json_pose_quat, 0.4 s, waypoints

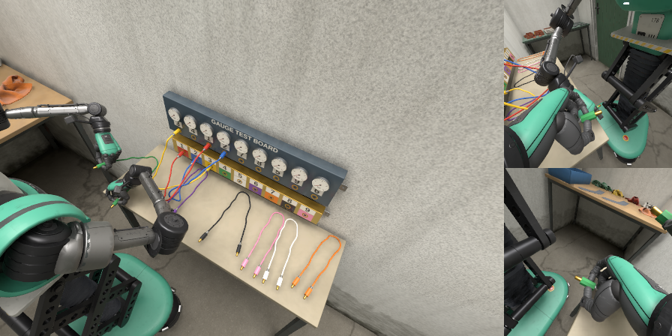R 286 49 7, -32 -5 -94, -18 98 1, 1, tips 18 37 105, 18 60 106, 6 45 63, -10 43 56, -22 42 51. L 334 126 146, -45 9 -89, 19 98 1, 2, tips 15 -35 105, 18 -60 108, 6 -45 62, -10 -43 56, -22 -42 51. Base. Camera 48 -645 967, 58 26 -77, 50 -86 8
{"right": {"position": [0.286, 0.049, 0.007], "rotation": [0.166, 0.090, -0.982, 0.011], "gripper": 0.001, "thumb": [0.018, 0.037, 0.105], "index": [0.018, 0.060, 0.106], "middle": [0.006, 0.045, 0.063], "ring": [-0.010, 0.043, 0.056], "little": [-0.022, 0.042, 0.051]}, "left": {"position": [0.334, 0.126, 0.146], "rotation": [0.237, -0.090, -0.967, -0.027], "gripper": 0.002, "thumb": [0.015, -0.035, 0.105], "index": [0.018, -0.060, 0.108], "middle": [0.006, -0.045, 0.062], "ring": [-0.010, -0.043, 0.056], "little": [-0.022, -0.042, 0.051]}, "base": [0.000, 0.000, 0.000]}

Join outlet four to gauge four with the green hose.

{"right": {"position": [0.295, 0.042, 0.037], "gripper": 0.000, "thumb": [0.022, 0.059, 0.089], "index": [0.024, 0.035, 0.088], "middle": [0.007, 0.045, 0.063], "ring": [-0.011, 0.043, 0.055]}, "left": {"gripper": 0.000, "thumb": [0.017, -0.045, 0.101], "index": [0.020, -0.050, 0.102], "middle": [0.006, -0.046, 0.062], "little": [-0.022, -0.042, 0.050]}}
